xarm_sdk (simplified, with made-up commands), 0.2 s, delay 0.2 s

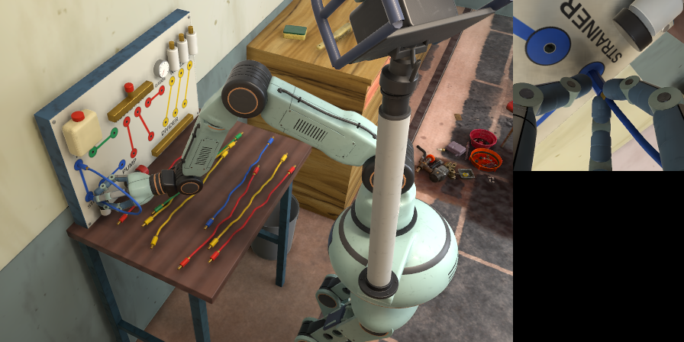R 666 275 943, 81 56 -18, -59 75 -30, 10, tips 0 -15 146, 9 9 145, -8 8 145. Base. Camera -132 911 1948, 32 -64 -70, -89 -45 1
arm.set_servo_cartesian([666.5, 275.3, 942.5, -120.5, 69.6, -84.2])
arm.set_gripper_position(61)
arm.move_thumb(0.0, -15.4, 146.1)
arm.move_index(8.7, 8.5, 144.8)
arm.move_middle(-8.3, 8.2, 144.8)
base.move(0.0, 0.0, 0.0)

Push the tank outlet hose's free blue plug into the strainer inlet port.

arm.set_servo_cartesian([674.6, 275.5, 944.1, -119.0, 69.9, -83.4])
arm.set_gripper_position(63)
arm.move_thumb(0.0, -17.4, 147.1)
arm.move_index(15.9, 9.0, 146.8)
arm.move_middle(-16.2, 8.7, 146.8)
base.move(-0.2, 0.0, 0.0)
